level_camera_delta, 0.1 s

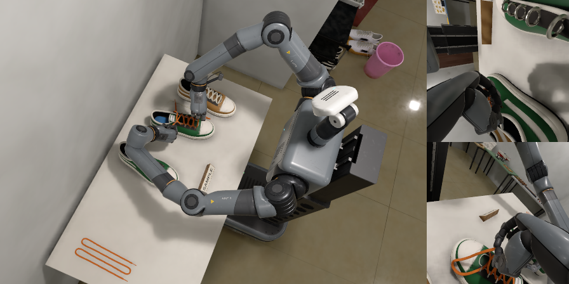R 87 1297 594, 1 100 -2, -1 -2 -100, 0, tips 17 38 108, 24 49 109, 6 45 65, -13 42 58. L -45 1359 553, 11 63 77, -91 -24 33, 0, tips 16 -40 108, 24 -49 109, 6 -45 64, -14 -43 56. Base. Camera 1452, 10 93 34, 99 -11 0

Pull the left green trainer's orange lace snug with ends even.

R499508499500499500500t501505498i500495497m500500499r500500500 L500500500500500500501t502496498i500505497m500500501r500500500
